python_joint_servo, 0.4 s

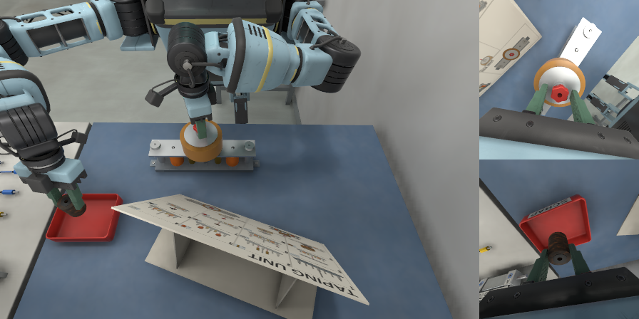R joints 127 59 -97 98 80 -79 52, 584 -369 109, 31 -8 -95, 21 98 -1, 38. L joints 126 3 -79 90 99 -101 -168, 433 -57 184, 0 0 -100, -97 -24 0, 44. Torso joints 393. Base. Camera 837 -9 652, -53 8 -84, 9 100 4
right.servo_j([2.217, 1.031, -1.692, 1.712, 1.391, -1.378, 0.914])
right.gripper.move(0.038)
left.servo_j([2.203, 0.060, -1.382, 1.576, 1.723, -1.766, -2.925])
left.gripper.move(0.044)
torso.move(0.393)
base.move(0.000, 0.000, 0.000)

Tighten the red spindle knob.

right.gripper.move(0.028)
left.servo_j([2.207, 0.061, -1.387, 1.576, 1.727, -1.761, -2.663])
